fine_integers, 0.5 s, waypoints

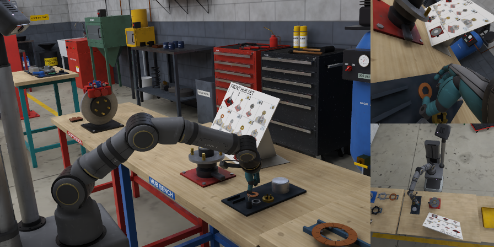R 612 -111 24, 0 0 -100, 78 62 0, 31, tips 13 10 91, 13 69 92, 5 37 62. Base. Camera -144 -1150 639, 43 86 -28, 88 -47 -7
61160,-11062,2383,13681,28242,31,3052,1287,971,9074,1304,6907,9152,504,3658,6207,0,0,0

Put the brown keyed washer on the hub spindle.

61201,-11017,386,13660,28200,-88,3094,1269,949,9082,1292,6964,9170,525,3641,6235,-3,5,1
